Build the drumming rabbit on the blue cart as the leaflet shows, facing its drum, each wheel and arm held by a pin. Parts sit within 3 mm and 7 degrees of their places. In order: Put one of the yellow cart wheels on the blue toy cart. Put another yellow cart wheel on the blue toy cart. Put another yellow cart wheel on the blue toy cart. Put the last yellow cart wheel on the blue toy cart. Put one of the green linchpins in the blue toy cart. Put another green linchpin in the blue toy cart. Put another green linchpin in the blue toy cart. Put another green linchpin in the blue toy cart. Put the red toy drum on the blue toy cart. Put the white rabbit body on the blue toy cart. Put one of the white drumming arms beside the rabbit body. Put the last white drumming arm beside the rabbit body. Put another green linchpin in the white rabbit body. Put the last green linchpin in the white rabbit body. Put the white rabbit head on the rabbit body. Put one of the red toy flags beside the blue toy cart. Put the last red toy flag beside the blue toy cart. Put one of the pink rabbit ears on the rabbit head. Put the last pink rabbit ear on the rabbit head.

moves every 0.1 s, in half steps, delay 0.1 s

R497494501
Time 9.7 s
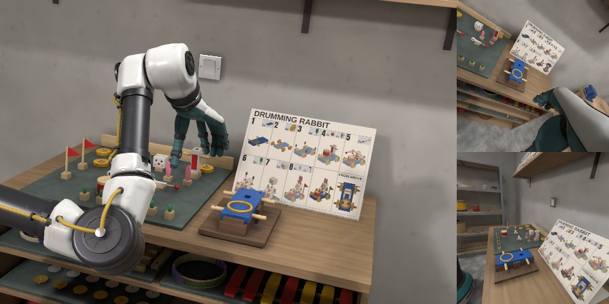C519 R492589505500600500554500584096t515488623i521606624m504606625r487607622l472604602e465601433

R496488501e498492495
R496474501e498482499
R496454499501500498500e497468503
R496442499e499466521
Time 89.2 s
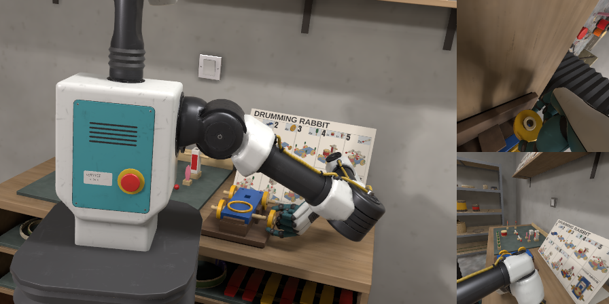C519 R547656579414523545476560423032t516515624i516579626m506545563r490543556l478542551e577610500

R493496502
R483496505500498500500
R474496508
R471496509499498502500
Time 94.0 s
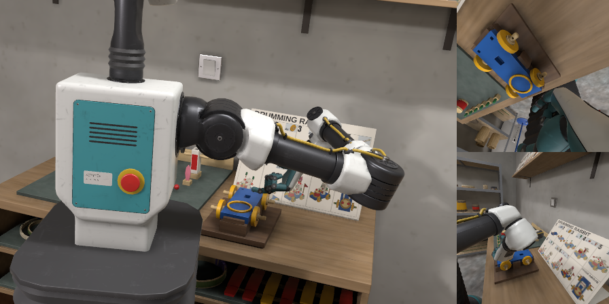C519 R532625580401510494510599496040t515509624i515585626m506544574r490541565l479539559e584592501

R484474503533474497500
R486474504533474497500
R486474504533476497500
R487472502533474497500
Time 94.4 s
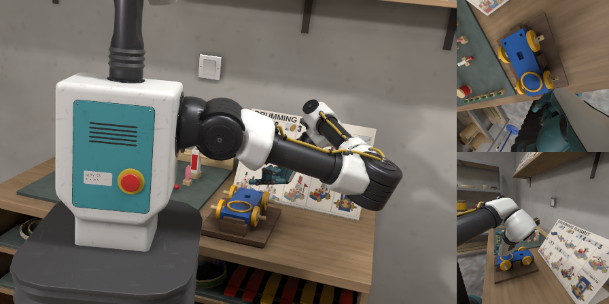C519 R529620580403515480511597521040t515509624i515585626m506544574r490541565l479539559e583593502

R487472502533474497500
R487472502531474496500
R487474502532474494500
R487474502532474494500
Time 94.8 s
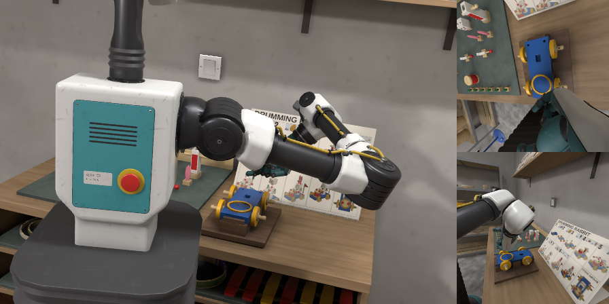C519 R528616580409524467508590543040t515509624i515585626m506544574r490541565l479539559e583593504

R487472502532474494500
R489472502532474494500
R490472503532474494500
R490472503532472494500
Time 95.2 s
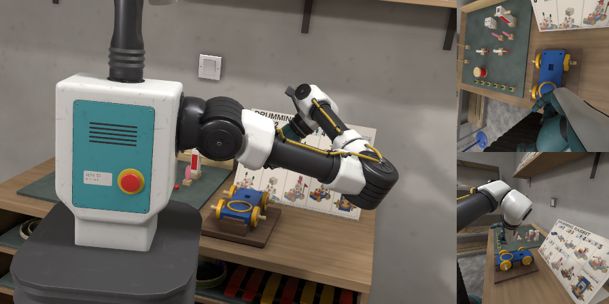C519 R526611580417536457502578562040t515509624i515585626m506544574r490541565l479539559e582594506

R490472503532472494500
R489472502532472494500
R490472503532472494500
R492472506531472492500
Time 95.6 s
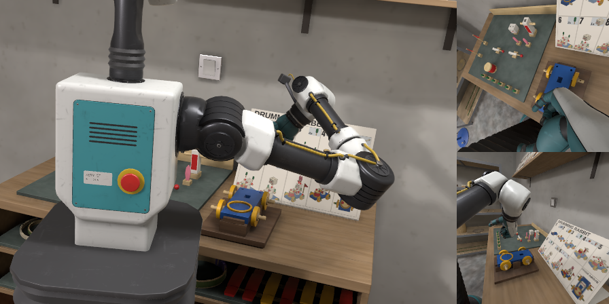C519 R525607580428549452491563577040t515509624i515585626m506544574r490541565l479539559e581596510

R492474506531474492500
R492478506531474492500
R492484506531474492500
R494492506531472492500
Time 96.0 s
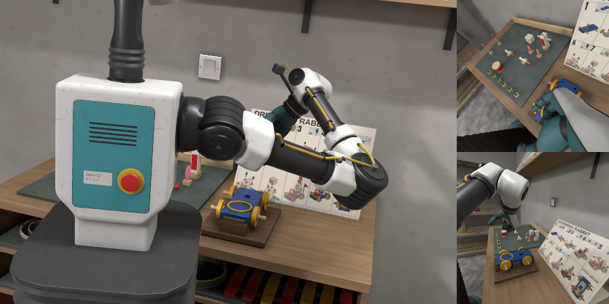C519 R525603581440563451479546586040t515509624i515585626m506544574r490541565l479539559e579598514

R493502508529472491500
R493514508529472489500
R492524510529472489500
R494534511530472487500
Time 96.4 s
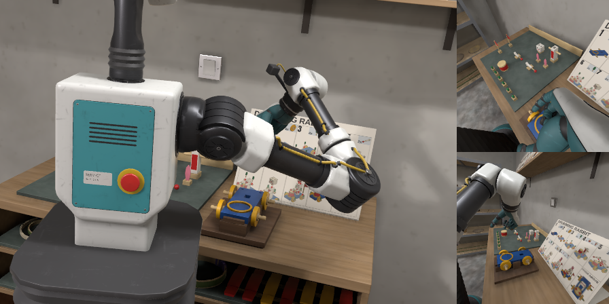C519 R524607583454576455465531588040t515509624i515585626m506544574r490541565l479539559e577603517

R496540511530472487500
R496542511530474487500
R496544511530474487500
R494546511530472487500
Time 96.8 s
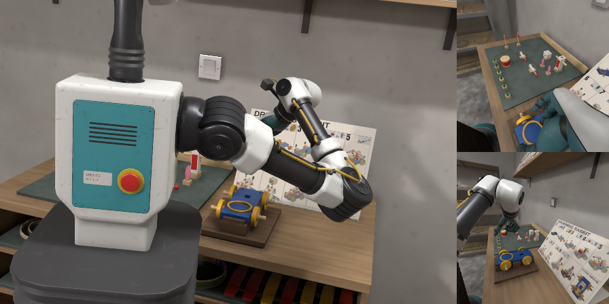C519 R525616586468588464450516585040t515509624i515585626m506544574r490541565l479539559e574609516

R494546511530472487500
R494546511530472487500
R496546511530474487500
R496546511530474487500
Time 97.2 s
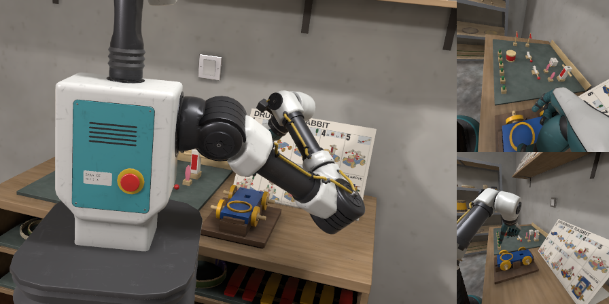C519 R525626589481596478436505577040t515509624i515585626m506544574r490541565l479539559e570616514

R497548509530472487500
R497548509530472487500
R497546509527474489500
R497538508523478489500
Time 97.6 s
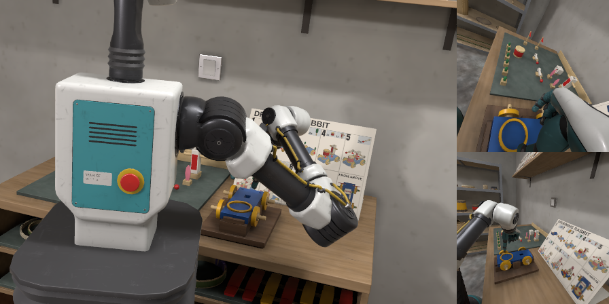C519 R525636592492600495423497563040t515509624i515585626m506544574r490541565l479539559e566622510

R498528506518484492500
R497514503510490495500
hold
hold
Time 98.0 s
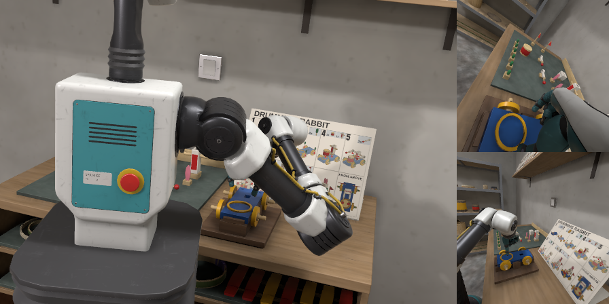C519 R525640593495600503418494557040t515509624i515585626m506544574r490541565l479539559e565625509

hold
B500501500
B501506503
B504516508
B506528514
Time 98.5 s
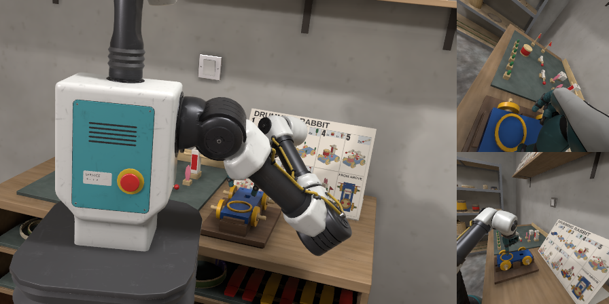C519 R524640593495600503418494556040t515509624i515585626m506544574r490541565l479539559e561625511

B508538518
R489496502501500498500 B510547522
B512555526
B513561529
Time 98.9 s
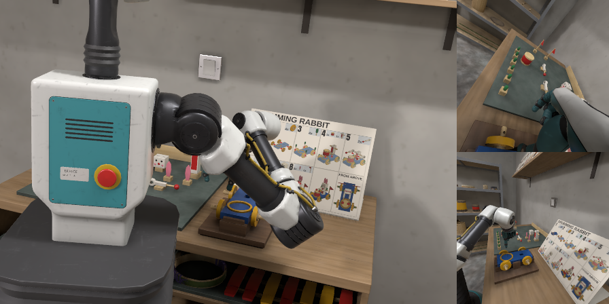C519 R500640600495600503415494552040t515509624i515585626m506544574r490541565l479539559e541625521

B514566532
B514567533
R500498500 B514568534
B513566532
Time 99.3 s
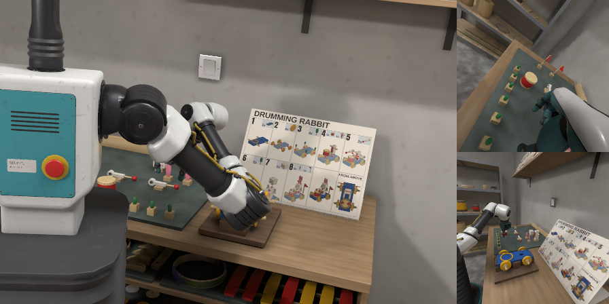C519 R462640610495600502410494543040t515509624i515585626m506544574r490541565l479539559e510625535

B512562530
B512557527
B511549524
B509540520
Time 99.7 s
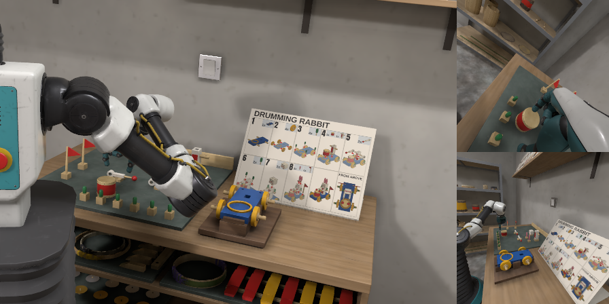C519 R426640615495600502407495536040t515509624i515585626m506544574r490541565l479539559e483624544

B506532516
B504520510
B502509504
hold
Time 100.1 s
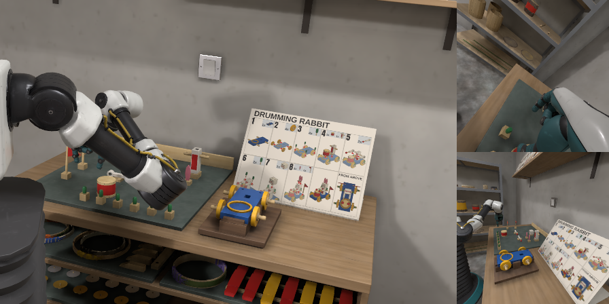C519 R409640616495600502405495532040t515509624i515585626m506544574r490541565l479539559e472624546

hold
hold
hold
hold
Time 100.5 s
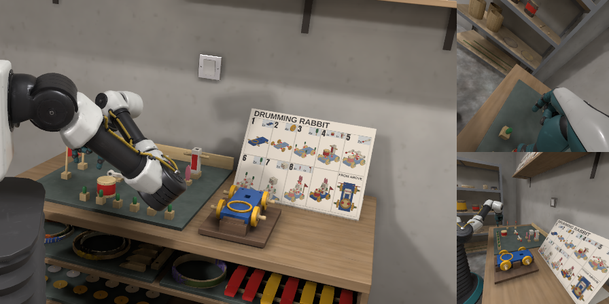C519 R410640616495600502405494532040t515509624i515585626m506544574r490541565l479539559e471625547

hold
hold
hold
R497528497t500504500i500496500
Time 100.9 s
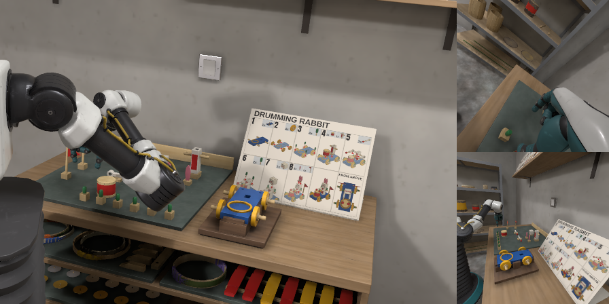C519 R409640616495600502405494532040t515509624i515585626m506544574r490541565l479539559e471625547

R494560494500498500500t500511500i500488500
R493576491500496500500t500511500
R494566492t500510500i500488500
R496540494501498498500t500509500i500492500
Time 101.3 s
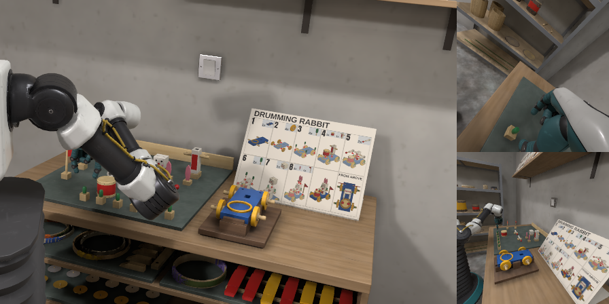C519 R409651615494600502405494530025t515519625i515574626m506544574r490541565l479539559e466632541

Rt500509500
R498498499t500503500i500495500
Rt500501500i500499500
Rt500505499i500493499
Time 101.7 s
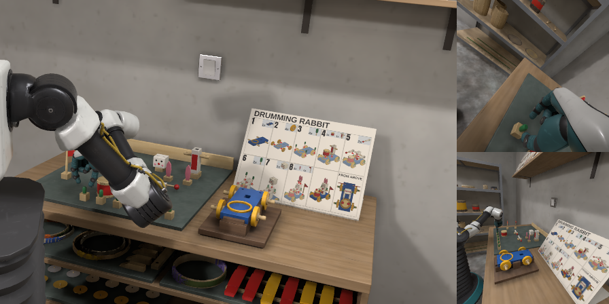C519 R409655615495600502405495530013t515527625i515567626m506544574r490541565l479539559e465633540

Rt500501500i500498500
Rt500505499i500494499
Rt500499500i500502500
hold
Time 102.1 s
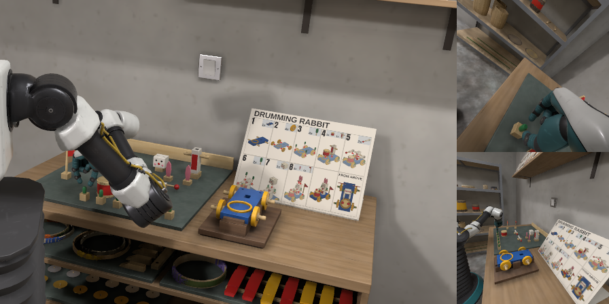C519 R409655615495600502405495530008t515530624i516562625m506544574r490541565l479539559e465633541

Rt500499500
R497498501
hold
hold
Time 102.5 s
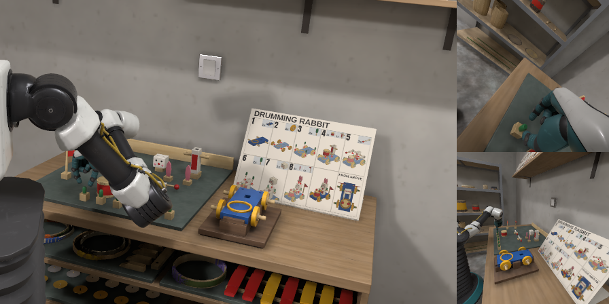C519 R409655615495600502405495530010t515529624i516565625m506544574r490541565l479539559e464633541

hold
R496508499
R496520499
R499528497
R498526499
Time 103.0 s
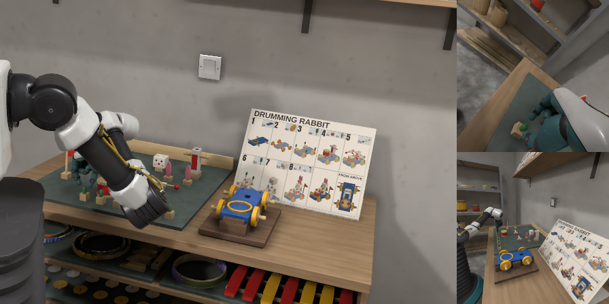C519 R409658615495600502405495530010t515529624i516565625m506544574r490541565l479539559e462635539

R498516499
hold
R499498497500498500500
hold
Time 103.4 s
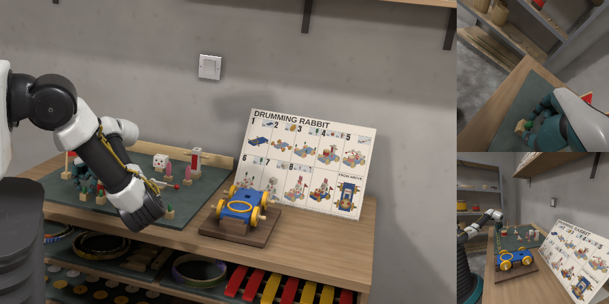C519 R409661615495600502405495530010t515529624i516565625m506544574r490541565l479539559e461636539

hold
hold
Rt500504500i500496500
hold
Ri500496500
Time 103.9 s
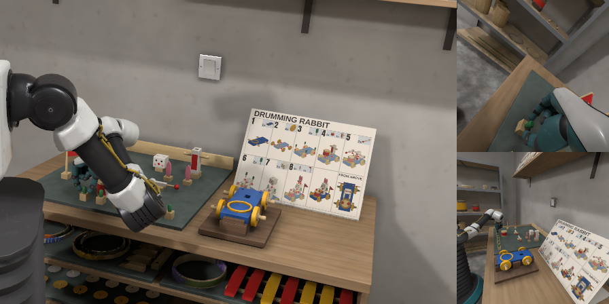C519 R409661615495600502404495529006t515532624i516562625m506544574r490541565l479539559e461636539

Rt500503500i500495500
Rt500503500
Rt500503500i501495500
Rt500499500i500498500
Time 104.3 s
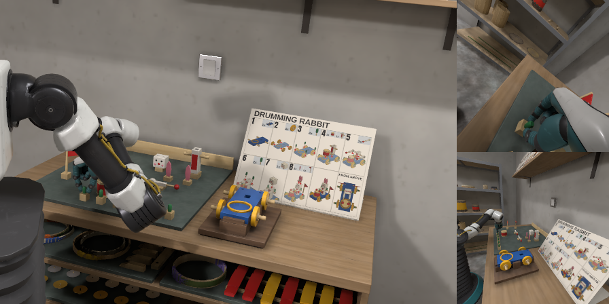C519 R409661615495600502404495529002t515534624i516559626m506544574r490541565l479539559e461636539

Rt500501500i500498499m500500499l500500499
Rm500500498r500500499
Rt500503499i500497499r500500498l500500498
hold
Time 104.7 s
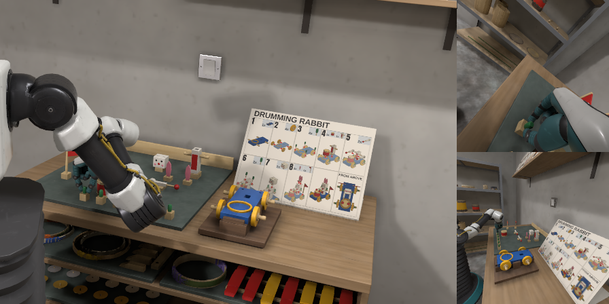C519 R409661615495600502404495529002t515533624i516558625m506544573r490541565l478539558e461636539

Rt500503499m500500499
hold
R498494499
R498476499
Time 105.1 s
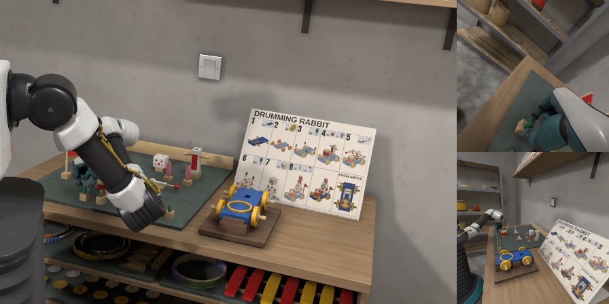C519 R409661615495600502404495529002t515534624i516558626m506544572r490541564l478539557e461636539

R500454500
R507436505500504500500
R517430510500508500500
R544434526498518499500
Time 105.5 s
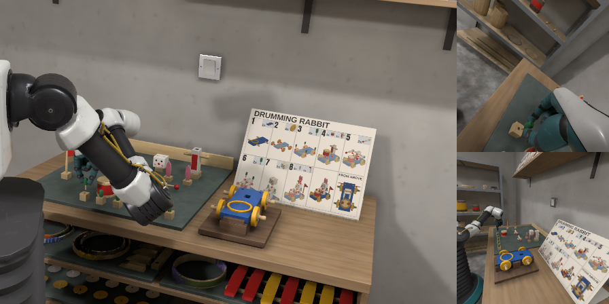C519 R410650616495600502405495531002t515534624i516558626m506544572r490541564l478539557e468630542

R568442541499526497500
R589454555497534497500
R594466559497538497500
R599474563497540497500
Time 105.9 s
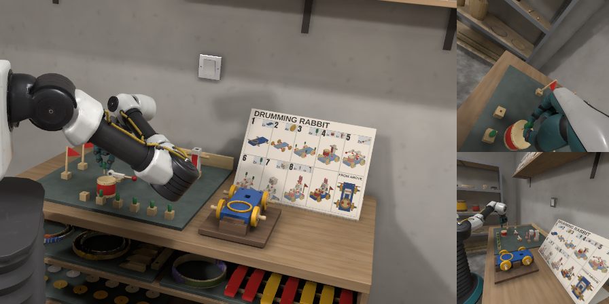C519 R427642626497600500414497551002t515534624i516558626m506544572r490541564l478539557e482612545

R597478562499538497500
R597478560499538496500
R597478560498538495500
R597478560498540495500
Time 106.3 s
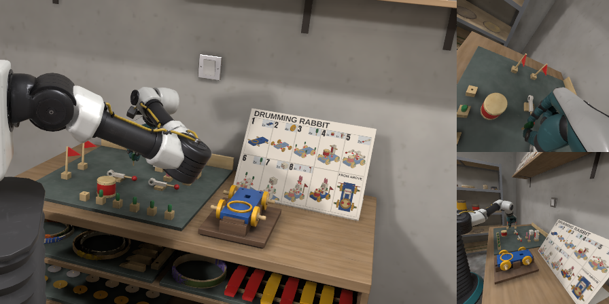C519 R446638638499600499430500571002t515534624i516558626m506544572r490541564l478539557e485604547

R597480560498540495500
R597480560498538495500
R599480561498538495500
R599480563498540495500
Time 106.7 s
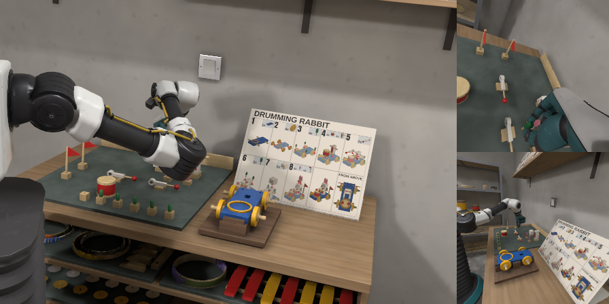C519 R466634651501600497451503587002t515534624i516558626m506544572r490541564l478539557e480606555

R594486559498538495500
R580490550498532495500
R561494537499524496500
R533496520499514496500
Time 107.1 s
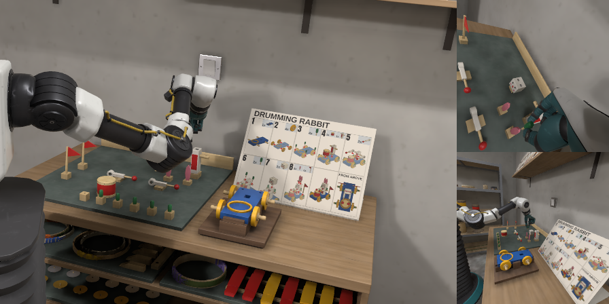C519 R483632661502600495472505596002t515534624i516558626m506544572r490541564l478539557e471606567

hold
hold
hold
hold
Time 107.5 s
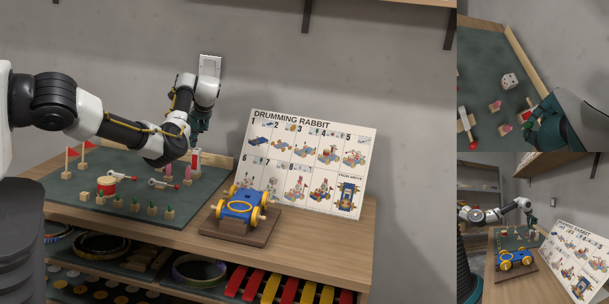C519 R484633662503600494474506596002t515534624i516558626m506544572r490541564l478539557e470606569

R499496497
B500500499
B500501493
B501504480
B502506465
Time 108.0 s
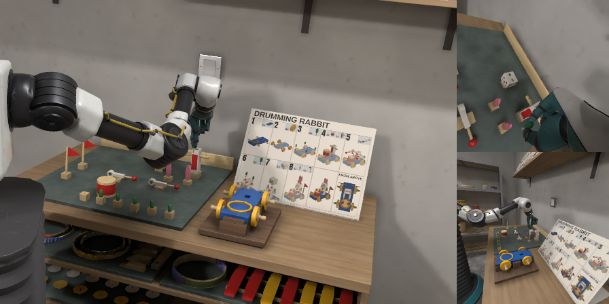C519 R488633660503600494477506597002t515534624i516558626m506544572r490541564l478539557e470606566

B502508452
B502510441
B503512433
B503512427
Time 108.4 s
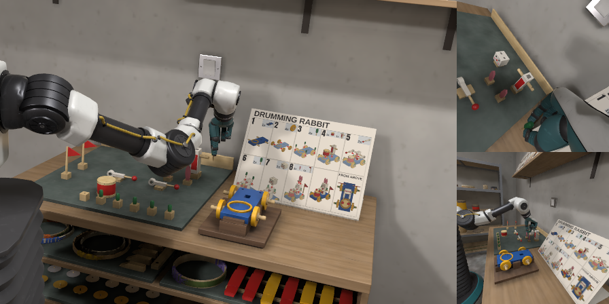C519 R508632639502600494493506600002t515534624i516558626m506544572r490541564l478539557e476606550

B504513423
B504513426
B503513427
B503511435
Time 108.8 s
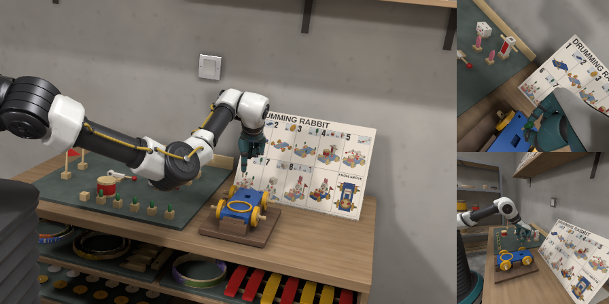C519 R530633607500600494515506599002t515534624i516558626m506544572r490541564l478539557e479606527

B503509445
B502507455
B501505468
B500503483
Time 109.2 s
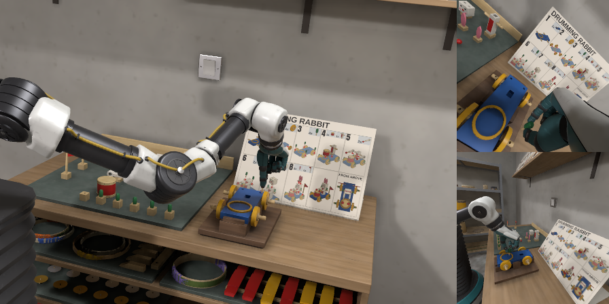C519 R540633585500600494528506596002t515534624i516558626m506544572r490541564l478539557e479606512

hold
hold
hold
R496498499
